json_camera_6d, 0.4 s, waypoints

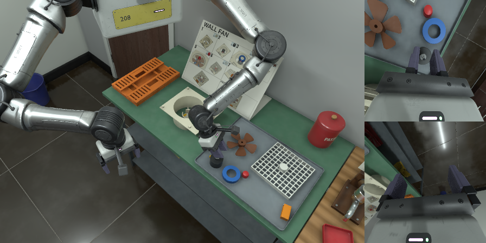R -193 119 845, 2 64 77, -84 43 -33, 94. L 143 113 1021, 46 73 50, -47 68 -56, 26. Base. Camera 958, 0 -63 -77
{"right": {"position": [-0.193, 0.119, 0.845], "rotation": [0.541, 0.639, -0.547, -0.841, 0.428, -0.331], "gripper": 0.094}, "left": {"position": [0.143, 0.113, 1.021], "rotation": [0.750, -0.018, -0.661, -0.474, 0.681, -0.557], "gripper": 0.026}, "base": [0.000, 0.000, 0.000]}

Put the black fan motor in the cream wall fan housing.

{"right": {"position": [-0.193, 0.119, 0.845], "rotation": [0.541, 0.639, -0.547, -0.841, 0.428, -0.331], "gripper": 0.094}, "left": {"position": [0.143, 0.128, 1.040], "rotation": [0.750, -0.018, -0.661, -0.475, 0.681, -0.557], "gripper": 0.012}, "base": [0.000, 0.000, 0.000]}
